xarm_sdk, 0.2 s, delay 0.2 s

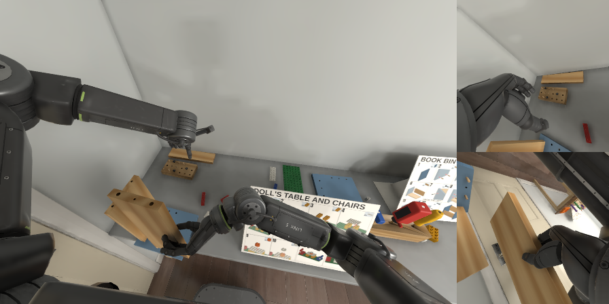R 247 169 1103, 11 99 -5, -89 7 -45, 10, tips 21 36 104, 18 62 108, 3 54 107, -10 47 101, -23 70 92. L 528 221 1093, 1 0 -100, -76 -65 0, 57, tips 13 -4 105, 18 -74 105, 3 -75 105, -11 -75 102, -24 -76 91. Base. Camera 133 16 1531, 68 8 -73, 12 -99 0
right.set_servo_cartesian([246.6, 169.3, 1103.4, -96.8, 62.9, -12.1])
right.set_gripper_position(105)
right.move_thumb(20.5, 35.9, 103.8)
right.move_index(17.5, 62.4, 107.6)
right.move_middle(3.0, 54.4, 107.1)
right.move_ring(-9.7, 47.3, 100.8)
right.move_little(-23.1, 69.7, 91.6)
left.set_servo_cartesian([527.7, 220.6, 1093.1, -179.9, -0.4, -49.6])
left.set_gripper_position(604)
left.move_thumb(12.7, -4.5, 104.6)
left.move_index(18.0, -74.0, 105.0)
left.move_middle(3.0, -74.7, 105.2)
left.move_ring(-10.7, -75.0, 101.9)
left.move_little(-23.5, -76.0, 91.2)
base.move(0.0, 0.0, 0.0)

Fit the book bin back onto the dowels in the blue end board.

right.set_servo_cartesian([246.6, 166.6, 1104.3, -96.3, 62.9, -11.7])
right.set_gripper_position(0)
right.move_thumb(17.0, 65.1, 86.8)
right.move_index(17.5, 44.1, 103.7)
right.move_middle(3.4, 45.6, 103.8)
right.move_ring(-9.2, 41.0, 97.9)
right.move_little(-23.0, 69.8, 91.6)
left.set_servo_cartesian([527.7, 218.0, 1093.7, -179.8, -0.3, -49.6])
left.set_gripper_position(603)
left.move_thumb(13.2, -4.7, 104.6)
left.move_index(18.0, -74.7, 105.0)
left.move_middle(3.1, -74.7, 105.1)
left.move_ring(-10.6, -75.0, 101.9)
left.move_little(-23.5, -76.5, 91.0)
base.move(-2.9, 16.0, 1.0)
